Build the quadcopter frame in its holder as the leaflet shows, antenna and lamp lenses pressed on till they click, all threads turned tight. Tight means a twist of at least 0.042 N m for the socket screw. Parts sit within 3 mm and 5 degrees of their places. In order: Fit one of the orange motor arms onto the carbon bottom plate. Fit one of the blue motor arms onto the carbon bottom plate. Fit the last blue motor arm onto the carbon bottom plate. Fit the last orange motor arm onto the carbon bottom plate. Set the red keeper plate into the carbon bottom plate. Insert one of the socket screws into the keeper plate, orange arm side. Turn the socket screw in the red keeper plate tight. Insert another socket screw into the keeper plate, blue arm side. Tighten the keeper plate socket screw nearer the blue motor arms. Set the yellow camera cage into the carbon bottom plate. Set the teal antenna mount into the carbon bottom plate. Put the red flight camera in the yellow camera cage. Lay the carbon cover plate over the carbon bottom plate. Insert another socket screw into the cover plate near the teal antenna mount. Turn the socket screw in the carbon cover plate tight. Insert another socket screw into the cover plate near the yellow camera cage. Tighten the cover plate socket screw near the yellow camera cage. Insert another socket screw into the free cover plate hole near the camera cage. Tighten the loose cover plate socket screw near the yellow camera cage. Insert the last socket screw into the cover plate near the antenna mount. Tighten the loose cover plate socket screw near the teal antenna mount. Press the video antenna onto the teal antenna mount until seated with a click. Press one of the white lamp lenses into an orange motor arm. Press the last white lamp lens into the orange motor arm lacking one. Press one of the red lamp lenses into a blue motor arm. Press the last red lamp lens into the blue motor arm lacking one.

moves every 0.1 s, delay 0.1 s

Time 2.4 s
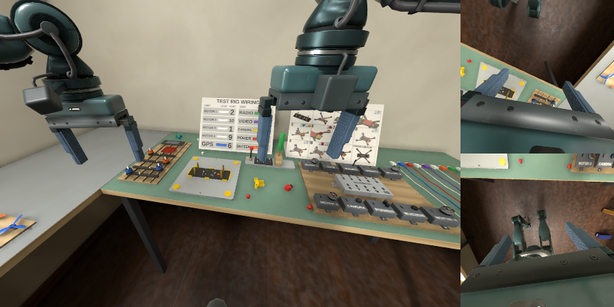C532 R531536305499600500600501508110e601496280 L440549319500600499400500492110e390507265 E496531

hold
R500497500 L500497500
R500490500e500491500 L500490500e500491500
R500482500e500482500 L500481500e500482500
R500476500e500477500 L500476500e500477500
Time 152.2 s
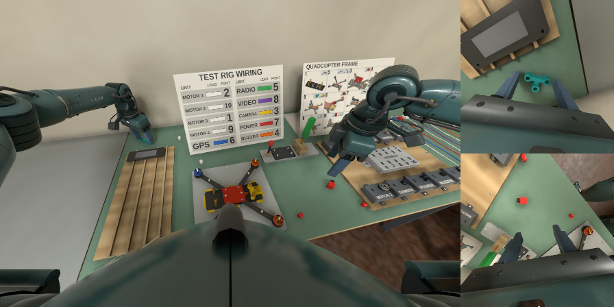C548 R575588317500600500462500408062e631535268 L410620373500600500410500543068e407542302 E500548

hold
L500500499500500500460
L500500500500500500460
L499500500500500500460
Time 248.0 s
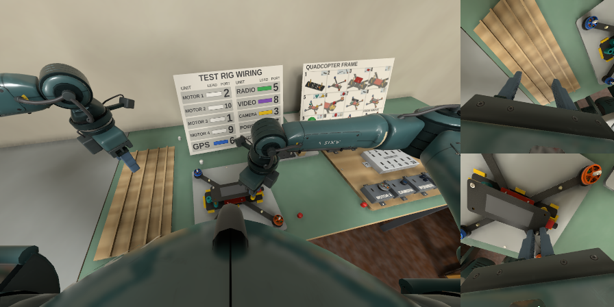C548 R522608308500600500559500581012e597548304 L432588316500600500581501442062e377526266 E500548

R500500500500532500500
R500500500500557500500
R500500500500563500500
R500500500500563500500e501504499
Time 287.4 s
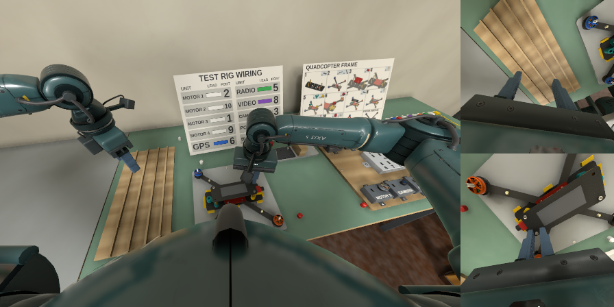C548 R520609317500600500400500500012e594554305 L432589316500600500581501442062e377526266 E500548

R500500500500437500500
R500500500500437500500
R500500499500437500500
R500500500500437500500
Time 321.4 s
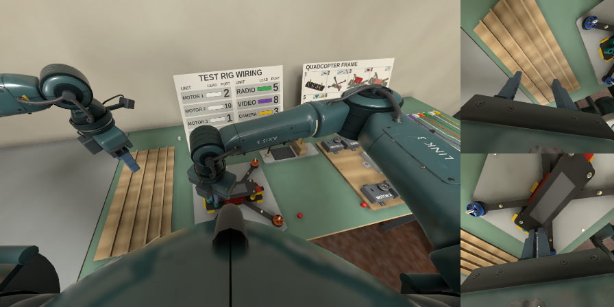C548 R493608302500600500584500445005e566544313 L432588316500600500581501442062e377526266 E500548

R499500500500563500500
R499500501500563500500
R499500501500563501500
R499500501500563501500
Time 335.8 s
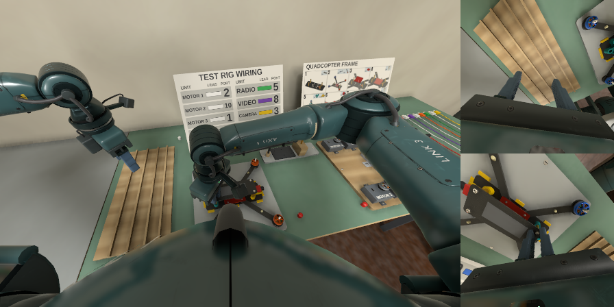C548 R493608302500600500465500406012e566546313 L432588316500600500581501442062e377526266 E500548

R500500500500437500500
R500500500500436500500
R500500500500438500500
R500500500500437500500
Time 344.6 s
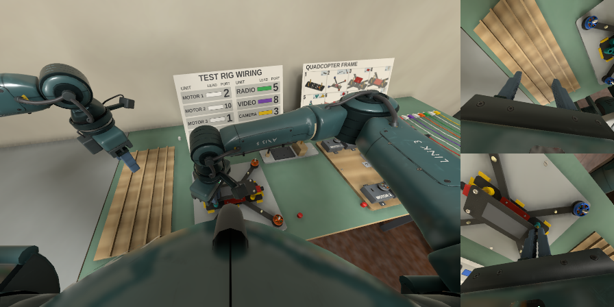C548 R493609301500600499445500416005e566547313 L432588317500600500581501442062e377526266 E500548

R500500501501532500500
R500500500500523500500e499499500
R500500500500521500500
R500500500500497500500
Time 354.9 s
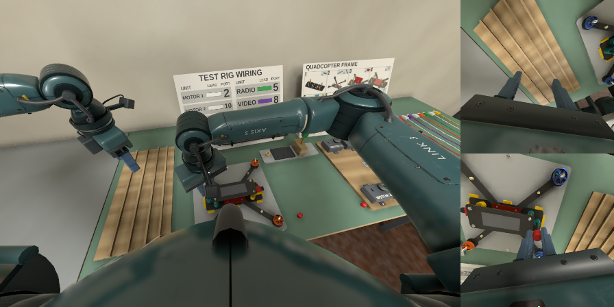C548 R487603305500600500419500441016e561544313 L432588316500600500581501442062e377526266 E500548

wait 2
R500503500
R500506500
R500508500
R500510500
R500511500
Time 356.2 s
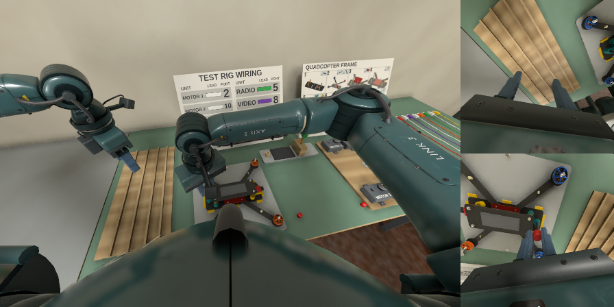C548 R487603305500600501419501441016e561544314 L432588317500600501581501442062e377526266 E500548

R501506500
R501503500
R500501499
R500500499
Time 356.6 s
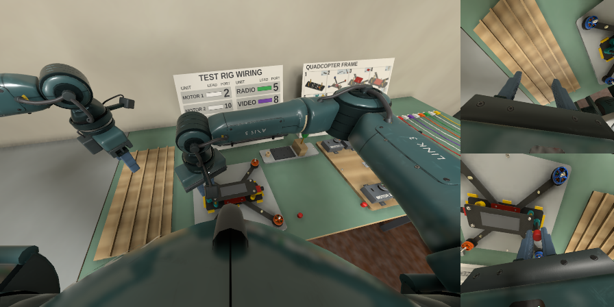C548 R487603305500600501419500441016e561544313 L432588316500600500581501442062e377526266 E500548

hold
hold
R501500500500500500512
hold
hold
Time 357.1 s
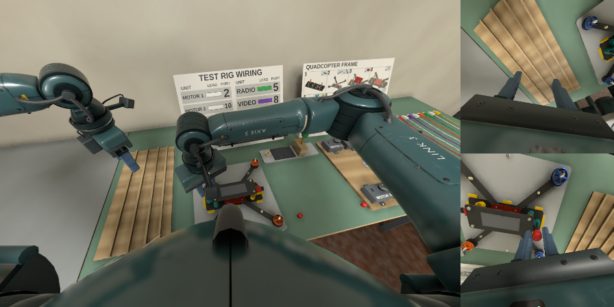C548 R487603305500600501419500441026e561544313 L432588317500600500581501442062e377526266 E500548

hold
R500494500
R500483500
R505476500500501500500 L505503503500501500464
R514477501500504500500 L515507510500502500500
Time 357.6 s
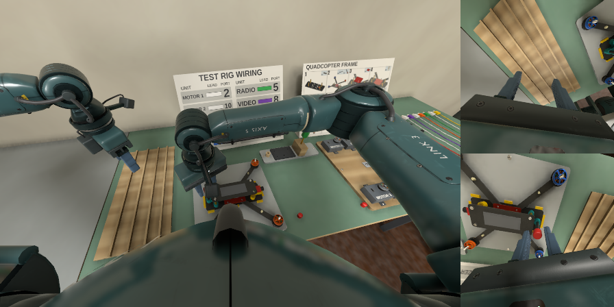C548 R487600304500600501419500441028e561543313 L432588316500600500581501442062e377526266 E500548

R530482501500508500500 L527512518500503500500
R547487501499512500500 L537516524500504500500
R558489501499515500500 L543519528500504500500
R562489501500516500500 L545520530500505500500
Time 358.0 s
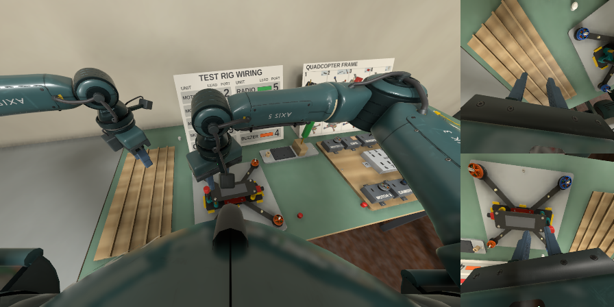C548 R499592305500600501414500450028e573539313 L442593323500600500579500438035e384524278 E500548

R562489501500516499500 L545520530500505500500e541501542
R562489501499516499500 L545520530501505500500e544505539
R564489500499516499500 L545521530501505500500e545508535
R564489501500516500500 L544521529501505499500
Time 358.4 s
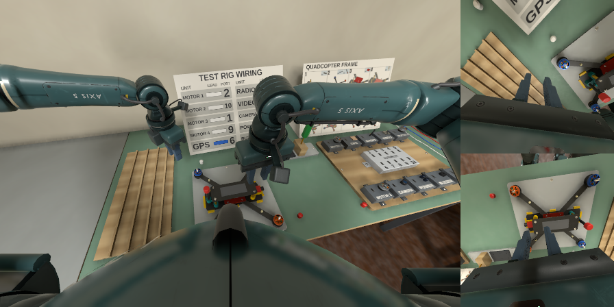C548 R524587305500600500404500471028e599537303 L461601335499600500574501433026e401525296 E500548

R563489501500516500500 L535520523501504499500
R562489501499516499500 L519520513
R562489500499516499500 L507516506500501500500
R561489501500516499500 L501508502
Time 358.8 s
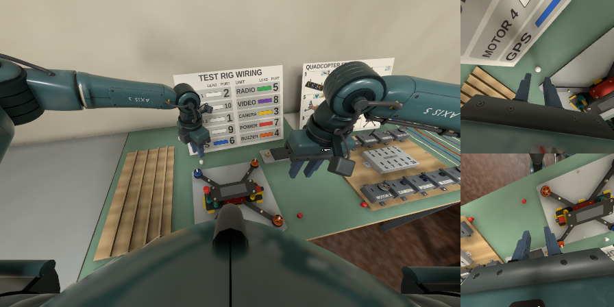C548 R550583306499600500400499494028e622536284 L475610345500600500571500429026e415530306 E500548

R552491501500513499500
R540493501500510499500
R524496500500506499500
R511498501
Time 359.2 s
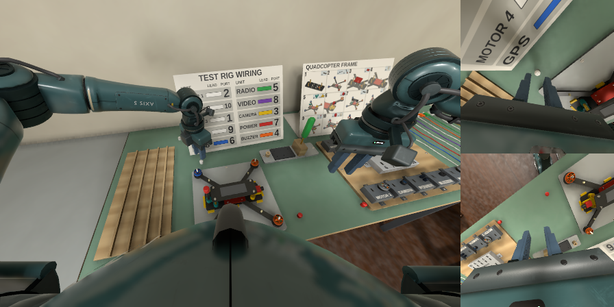C548 R572579306500600500401500513028e633537265 L475612345500600500570500429026e416532306 E500548

R502499501500501500500
hold
hold
hold
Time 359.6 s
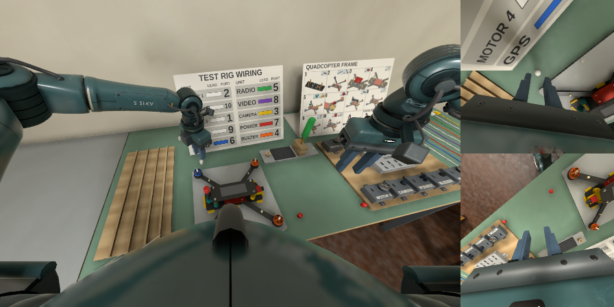C548 R575578306500600500401500516028e634537262 L475612345500600500570500429026e416532306 E500548

L500507500
L500513499
L500517499
L501516499
L500515499
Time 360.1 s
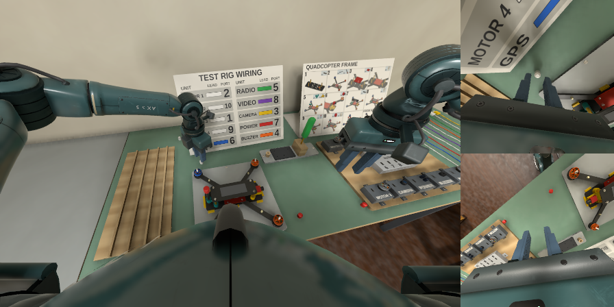C548 R575578306500600500401500516028e634537262 L475616345500600500570500429026e416534307 E500548

L500513500
L500508500
hold
L500500500
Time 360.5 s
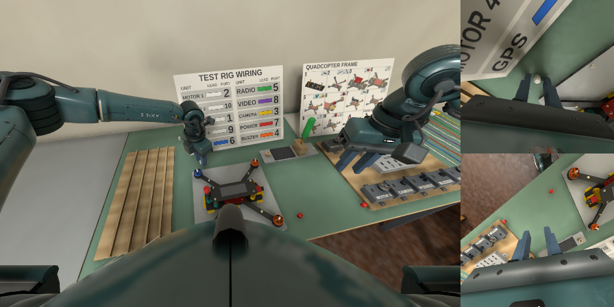C548 R575578306500600500401500516028e634537262 L475621345500600500570500429026e417537307 E500548

L500500500500500500474
hold
hold
hold
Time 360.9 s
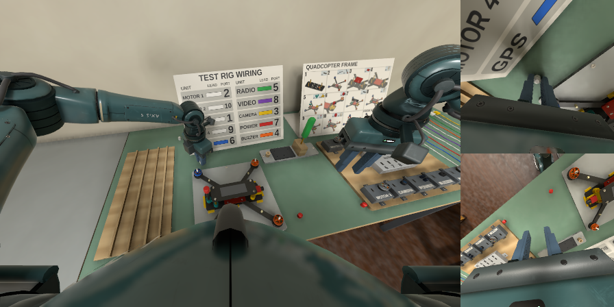C548 R575578306500600500401500516028e634537262 L475621345500600500570500429013e417537307 E500548

hold
hold
L500496500
L500491500
L501481500
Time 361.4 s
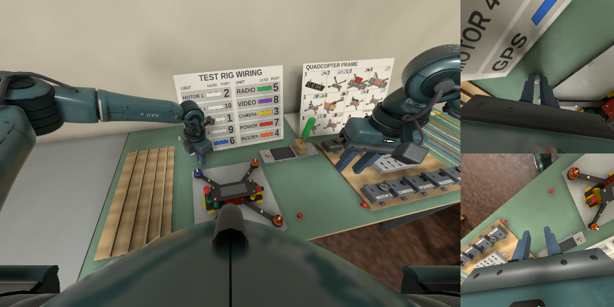C548 R575578306500600500401500516028e634537262 L475620345500600500570500429013e417536307 E500548

L504474499500501500500
L516469493500504500500
L531471486500507500500e516483504
L545482481500510500500e528487508
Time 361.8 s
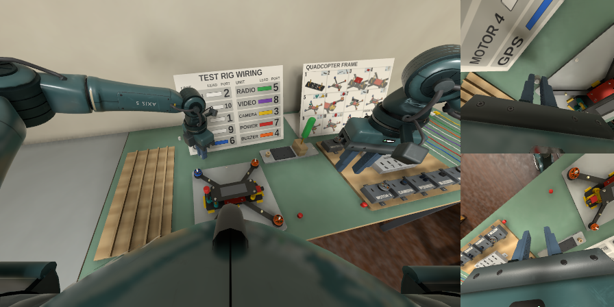C548 R575578306500600500401500516028e634537262 L480610343500600500568500426013e417532307 E500548

L551494479500511500500
L554500477500512500500
L554501477500512500500
L552502478500512500500
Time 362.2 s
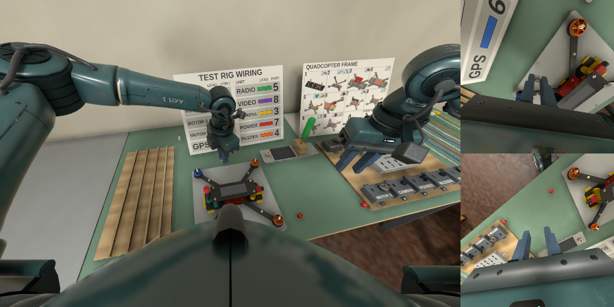C548 R575578306500600500401500516028e634537262 L500607334499600501555501416013e431528310 E500548

L546504480500510500500
L531511487500507499500
L515516494500503499500
R500500500 L504513499
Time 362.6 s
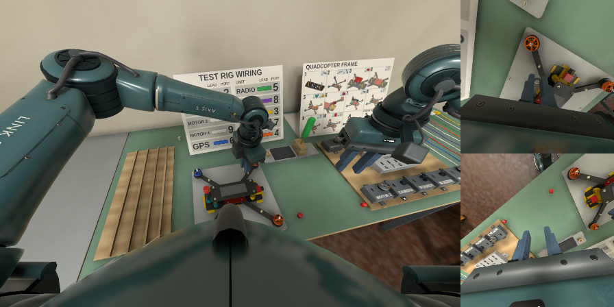C548 R575578306500600500401500516028e634537262 L517610327500600501544501410013e446531312 E500548

hold
hold
hold
hold
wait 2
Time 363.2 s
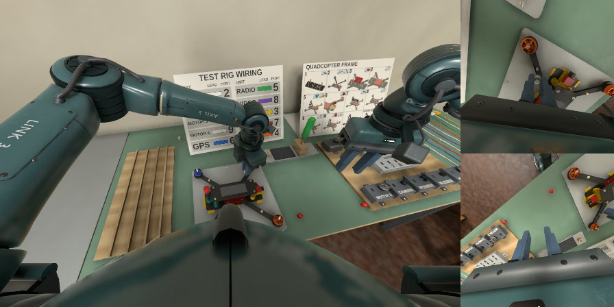C548 R575578306500600500401500516028e634537262 L517612327500600501544501410013e447533313 E500548

L500501500
L502503501
L503504502
L503504503
L503505502500501500500
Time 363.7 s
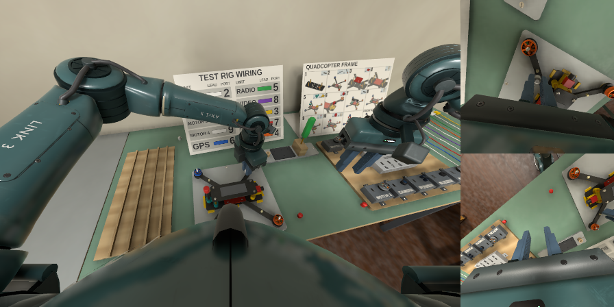C548 R575578306500600500401500516028e634537262 L518613328500600501544501410013e448533313 E500548

L504505502
L504505502
L503504502501500500500
L501505502
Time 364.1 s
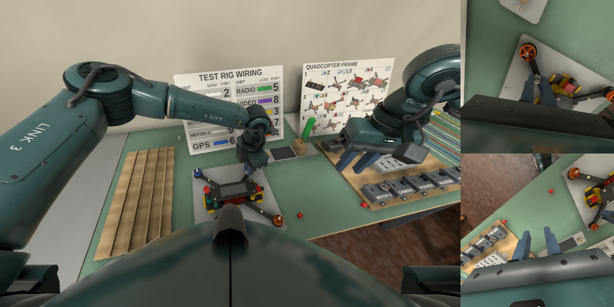C548 R575578306500600500401500516028e634537262 L519615329500600500543501410013e450535313 E500548

L500506501
L500506500
L500505499
L500500500
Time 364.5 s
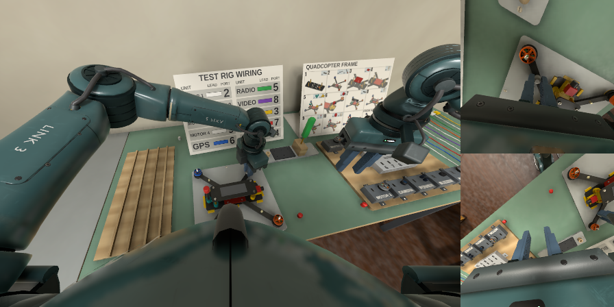C548 R575578306500600500401500516028e634537262 L520617329500600502543502410013e451536313 E500548

hold
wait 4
L500503500
L500506500
L500509500
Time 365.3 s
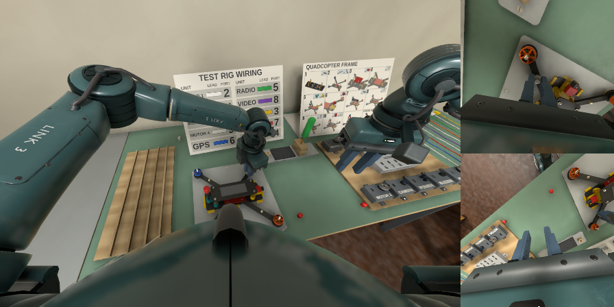C548 R575578306500600500401500516028e634537262 L520617329500600501543501410013e451536313 E500548

L500512500
L500513499
L499515499
hold
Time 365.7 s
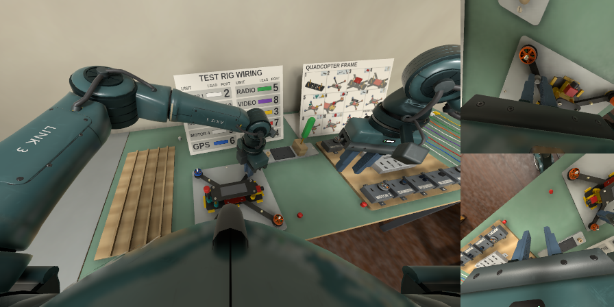C548 R575578306500600500401500516028e634537263 L520617330500600502544502410013e451537313 E500548

L499515499
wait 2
L499510499
L499506499
L499502499
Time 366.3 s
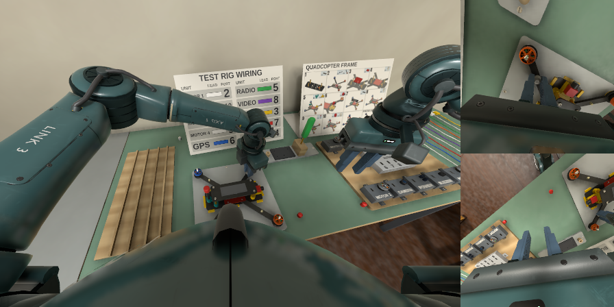C548 R575578306500600500401500516028e634537263 L520617330500600502543502410013e451537313 E500548

L499499499
L499498499
hold
hold
hold
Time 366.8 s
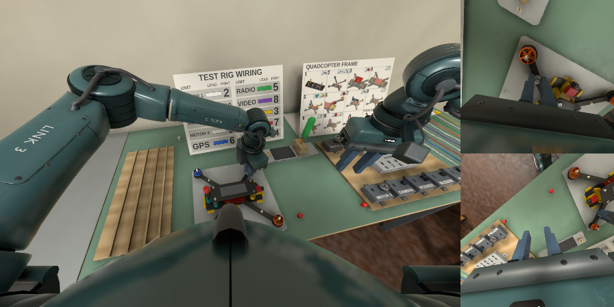C548 R575578306500600500401500516028e634537262 L520617329500600502543501410013e450536313 E500548

L500500500500500500500
hold
hold
hold
L500500500
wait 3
L500500500500500500510
L500500500500500500508
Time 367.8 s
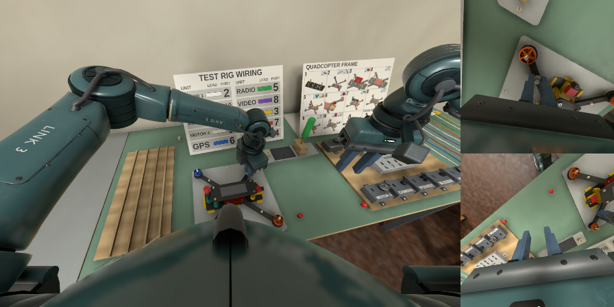C548 R575578306500600500401500516028e634537262 L520617329500600502543501410013e450537313 E500548

hold
hold
hold
L500496500
L499489499500500501500
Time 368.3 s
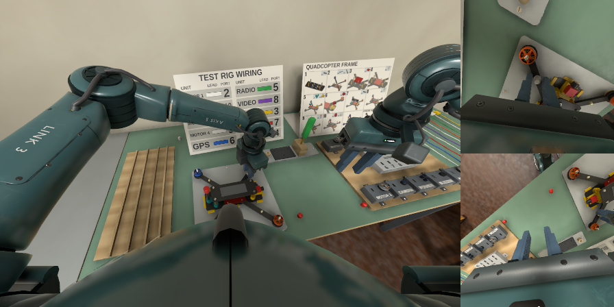C548 R575578306500600500401500516028e634537262 L520617329500600502543501410021e450536313 E500548

L497480500499498501500
L493473503499494500505
L480471509500481500500
L463472515500466500500
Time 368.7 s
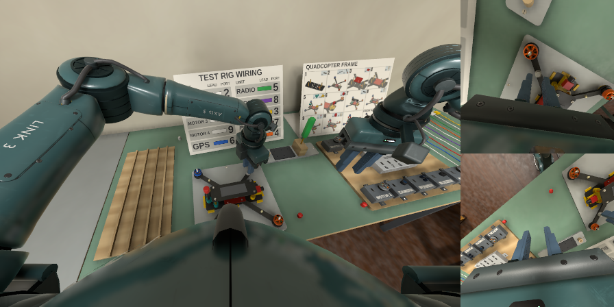C548 R575578306500600500401500516028e634537262 L518610329500600501547501412022e448532313 E500548

L450474520500455500500
L446475522500451499500
L446475522500450499500
L447475522500450500500e463482486
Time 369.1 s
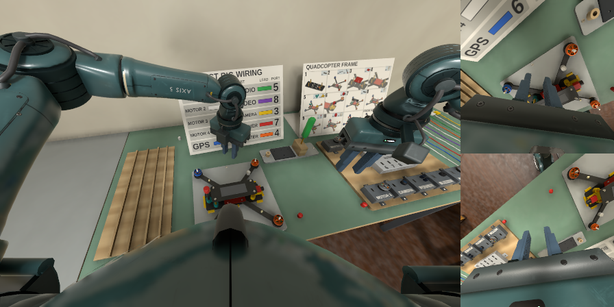C548 R575578306500600500401500516028e634537262 L500598337500600501588501452026e432525310 E500548

L446474523500449500500e466481484
L446474523500450500500
L447475522499451499500
L446475523499449499500
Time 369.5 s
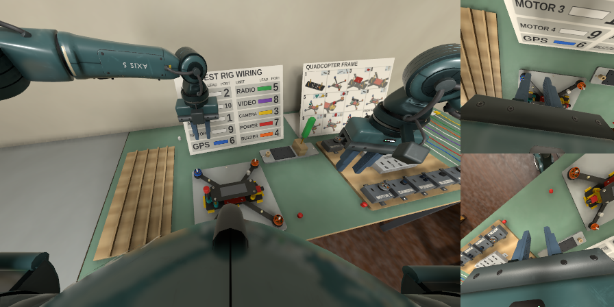C548 R575578306500600500401500516028e634537262 L478588346500600501598500521026e418518304 E500548

L450477526498450499500
L455478529497451497500
L463481535496452493500
L470484542496452489500
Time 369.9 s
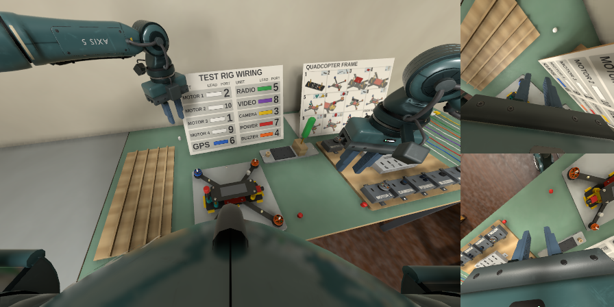C548 R575578306500600500401500516028e634537262 L457578357503600498559500581026e409516299 E500548

L478494546497455486500
L485508545498461485500
L492523535500472489500
L496536520501485494500
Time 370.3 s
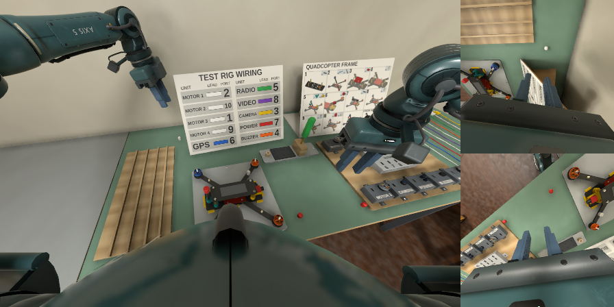C548 R575578306500600500401500516028e634537262 L447576376524597502493500600026e413524303 E500548

L500544508501495498500
L500546502
L500546501
L500546500e502519503
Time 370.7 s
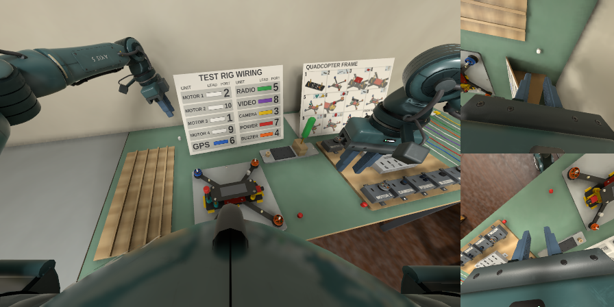C548 R575578306500600500401500516028e634537262 L446591380527596504485500599026e413530305 E500548

L500542500e504518504
L500533501e505515503
L500522500
hold
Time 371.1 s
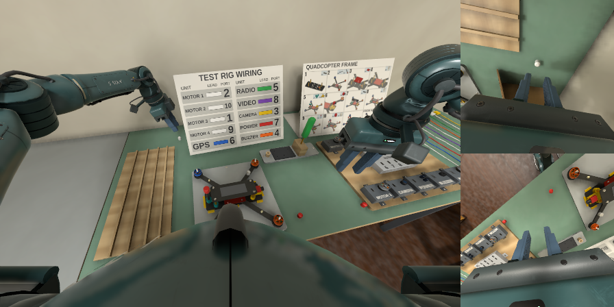C548 R575578306500600500401500516028e634537262 L446608380527596504485500599026e415538306 E500548

L500501500
hold
hold
hold
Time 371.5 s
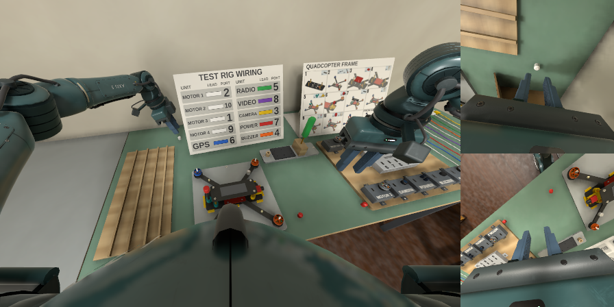C548 R575578306500600500401500516028e634537262 L446611380527596505485499599026e415539306 E500548

hold
L500507499
L500514499
L500518499
L501517499
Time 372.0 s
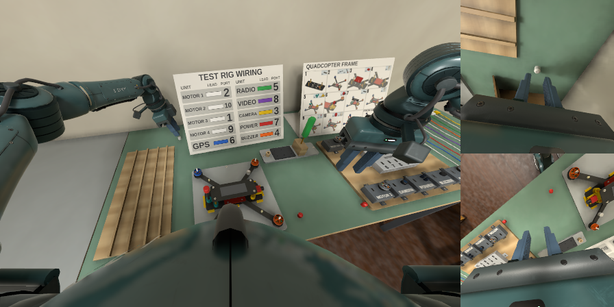C548 R575578306500600500401500516028e634537262 L446614379527596504485500599026e415540306 E500548

L500515499
L500513499
L500508500
hold
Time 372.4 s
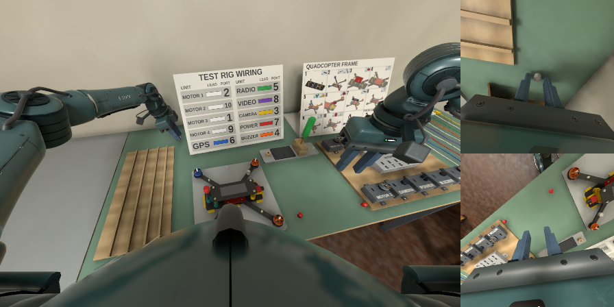C548 R575578306500600500401500516028e634537262 L446620379527596505485499599026e416544307 E500548

hold
L500500500500500500474
hold
hold
